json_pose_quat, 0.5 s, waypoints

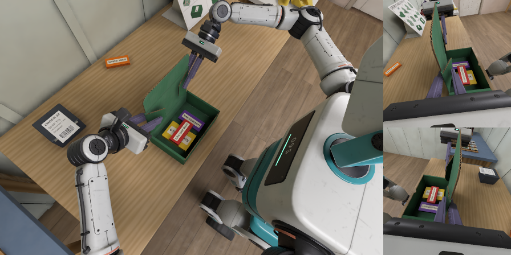R 516 -92 176, -1 76 -65, 100 1 0, 8. L 513 77 177, 1 -76 -65, -100 -1 0, 26. Base. Camera 299 260 743, 15 -37 -92, -82 -56 9
{"right": {"position": [0.516, -0.092, 0.176], "rotation": [0.300, -0.637, -0.646, -0.295], "gripper": 0.008}, "left": {"position": [0.513, 0.077, 0.177], "rotation": [0.297, 0.644, -0.639, 0.299], "gripper": 0.026}, "base": [0.000, 0.000, 0.000]}

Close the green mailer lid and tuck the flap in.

{"right": {"position": [0.515, -0.092, 0.176], "rotation": [0.300, -0.637, -0.645, -0.295], "gripper": 0.007}, "left": {"position": [0.516, 0.134, 0.225], "rotation": [0.296, 0.644, -0.638, 0.300], "gripper": 0.025}}
